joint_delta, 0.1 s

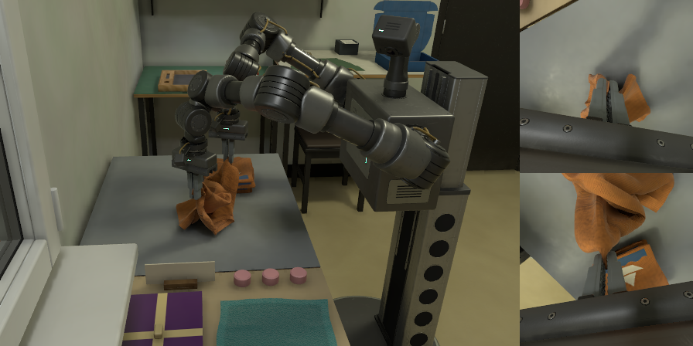R joints 123 15 -114 104 -68 28 -75, 499 -118 159, 0 0 -100, 96 -30 0, 6. L joints 119 5 -120 74 -72 35 31, 600 107 160, 0 0 -100, 81 -59 0, 3. Torso joints 580. Base. Camera 584 1256 770, -12 -89 -43, -99 12 3

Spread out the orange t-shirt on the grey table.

R524511500503494522453501 L530530512563499499598497 B500500500
